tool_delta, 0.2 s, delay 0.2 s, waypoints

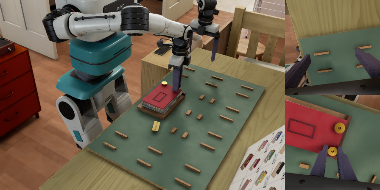R 160 770 1137, 0 100 0, 42 0 91, 23. L 296 738 1369, 0 100 0, 84 0 -55, 117. Base. Camera 844, 1 58 81, 100 -1 0

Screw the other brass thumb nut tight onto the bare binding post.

R500500503500499610490 L500500500500500499500 B500500500
